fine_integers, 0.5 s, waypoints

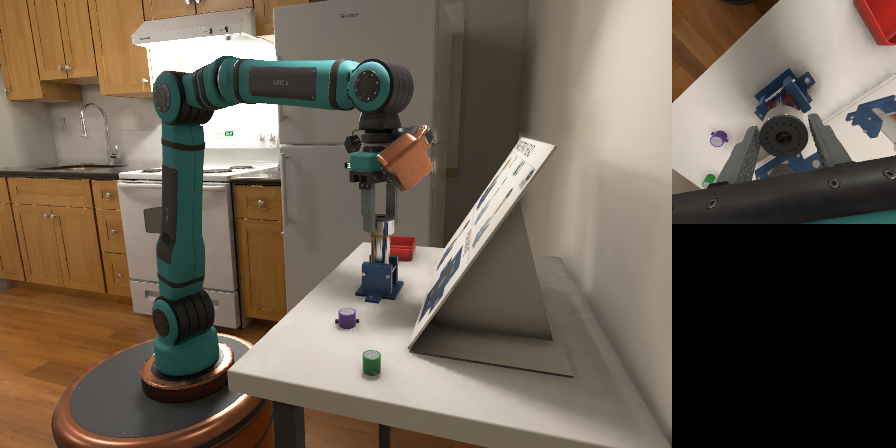R 604 -364 127, 0 0 -100, 65 76 0, 54. Camera 566 -1076 285, -6 97 -22, 100 5 -2
60354,-36357,12740,10933,29432,71,5384

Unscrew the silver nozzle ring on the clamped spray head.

60302,-36331,12666,26298,17113,67,5384
